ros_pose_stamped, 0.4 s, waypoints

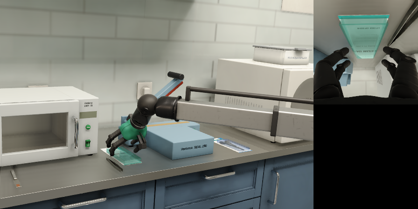R 1125 -200 40, 45 -44 -78, 70 72 0, 81, tips 18 -48 147, 18 50 147, -18 50 147, -18 -50 147. Camera 726 1132 486, 20 -96 -20, -97 -22 6
pose: {position: {x: 1.1248, y: -0.2001, z: 0.0405}, orientation: {x: 0.355, y: 0.873, z: -0.126, w: 0.311}}
gripper: {position: 0.0813}
thumb: {thumb_x: 0.0184, thumb_y: -0.0476, thumb_z: 0.1466}
index: {index_x: 0.0184, index_y: 0.0497, index_z: 0.1466}
middle: {middle_x: -0.0184, middle_y: 0.0497, middle_z: 0.1466}
ring: {ring_x: -0.0184, ring_y: -0.0496, ring_z: 0.1466}

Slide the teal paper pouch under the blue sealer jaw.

pose: {position: {x: 1.1367, y: -0.2134, z: 0.0290}, orientation: {x: 0.363, y: 0.884, z: -0.113, w: 0.272}}
gripper: {position: 0.0656}
thumb: {thumb_x: 0.0184, thumb_y: -0.0408, thumb_z: 0.1467}
index: {index_x: 0.0184, index_y: 0.0384, index_z: 0.1466}
middle: {middle_x: -0.0184, middle_y: 0.0384, middle_z: 0.1466}
ring: {ring_x: -0.0184, ring_y: -0.0384, ring_z: 0.1466}
